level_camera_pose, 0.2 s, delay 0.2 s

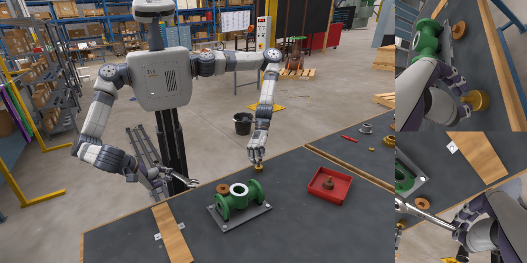R -141 464 604, 78 18 61, -15 98 -10, 0, tips 15 39 124, 24 53 125, 6 54 124, -10 43 56, -22 42 51. L 224 576 789, 20 96 -21, 72 0 69, 18, tips 15 -31 124, 23 -64 125, 6 -64 125, -10 -40 66, -21 -39 59. Base. Camera 1492, -4 45 89, 100 9 0
R465616401578518561485598490000t500500500i500500500m500500500r500500500l500500500 L556644447520596479572500569018t500500500i500500500m500500500r500500500l500500500 B500500500

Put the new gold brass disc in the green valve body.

Rt508543472i493475485m498480487l501500501 L556645447520596479572500569019t500500501i500502501m500502501
